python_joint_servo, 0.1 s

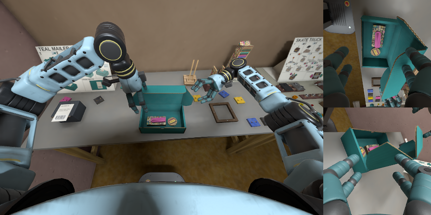R joints 64 40 -60 54 129 -103 -65, 501 -189 996, -38 81 -44, 34 57 75, 59, tips 19 -38 131, 19 37 131, -19 38 131, -19 -38 131. L joints 81 39 -65 117 90 -101 -98, 411 83 1072, 8 -15 -98, 99 11 6, 96, tips 18 56 131, 19 -56 131, -19 -56 131, -19 56 131. Torso joints 717. Base. Head 0 54. Camera 127 -1 1407, 58 0 -81, 0 -100 0
right.servo_j([1.109, 0.693, -1.043, 0.947, 2.250, -1.798, -1.140])
right.gripper.move(0.059)
right.move_thumb(0.019, -0.038, 0.131)
right.move_index(0.019, 0.037, 0.131)
right.move_middle(-0.019, 0.038, 0.131)
right.move_ring(-0.019, -0.038, 0.131)
left.servo_j([1.416, 0.677, -1.129, 2.037, 1.574, -1.761, -1.711])
left.gripper.move(0.096)
left.move_thumb(0.018, 0.056, 0.131)
left.move_index(0.019, -0.056, 0.131)
left.move_middle(-0.019, -0.056, 0.131)
left.move_ring(-0.019, 0.056, 0.131)
torso.move(0.717)
base.move(0.000, 0.000, 0.000)
head.move(-0.001, 0.949)

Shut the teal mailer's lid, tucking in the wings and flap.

right.servo_j([1.109, 0.694, -1.043, 0.949, 2.250, -1.797, -1.140])
right.gripper.move(0.060)
right.move_index(0.019, 0.038, 0.131)
left.servo_j([1.374, 0.735, -1.084, 1.868, 1.748, -1.801, -1.610])
left.move_middle(-0.019, -0.057, 0.131)
